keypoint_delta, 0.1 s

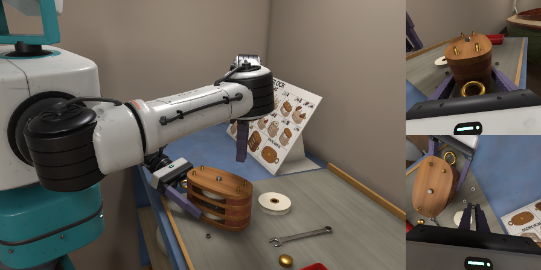R 116 420 867, 0 100 -1, 33 1 94, 12. L 24 519 773, 76 31 -57, -60 0 -80, 98. Base. Camera 552, 0 38 93, 100 -1 0

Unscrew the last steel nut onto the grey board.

R504540503499500517505500486 L500500500507500508495500493
